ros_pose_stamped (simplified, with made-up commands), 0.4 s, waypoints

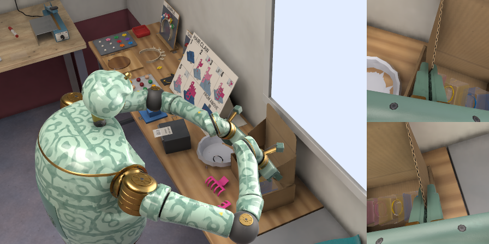R 583 -259 160, 56 -10 -82, -18 -98 0, 1. L 612 -51 163, 71 -2 -70, -4 -100 -2, 2. Base. Camera -261 -1221 1479, 35 68 -64, 85 -51 -8
right_pose: {position: {x: 0.5830, y: -0.2586, z: 0.1602}, orientation: {x: 0.950, y: -0.085, z: 0.299, w: 0.028}}
right_gripper: {position: 0.0014}
left_pose: {position: {x: 0.6121, y: -0.0514, z: 0.1626}, orientation: {x: 0.923, y: -0.022, z: 0.385, w: 0.001}}
left_gripper: {position: 0.0016}
base: {forward: 0.0000, left: 0.0000, turn_left: 0.000}

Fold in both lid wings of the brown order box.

right_pose: {position: {x: 0.5706, y: -0.2569, z: 0.1430}, orientation: {x: 0.916, y: -0.077, z: 0.394, w: 0.024}}
right_gripper: {position: 0.0037}
left_pose: {position: {x: 0.5994, y: -0.0504, z: 0.1470}, orientation: {x: 0.880, y: -0.030, z: 0.475, w: 0.015}}
left_gripper: {position: 0.0003}
